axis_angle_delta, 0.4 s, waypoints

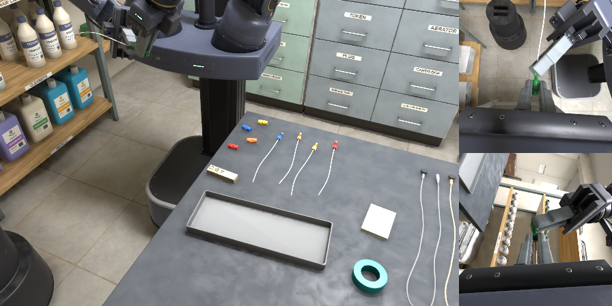R 466 42 1045, 72 69 8, -25 16 96, 8. L 474 77 1050, -6 -47 -88, -99 13 0, 11. Camera 1110 507 1399, -71 -27 -65, -35 94 0

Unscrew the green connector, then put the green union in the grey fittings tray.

right position: 0.2 0.0 -0.1; rotation: -0.14 -0.98 0.12 46.4; gripper: 0.0
left position: 0.0 0.1 0.0; rotation: -0.97 -0.07 -0.22 0.1; gripper: 0.0
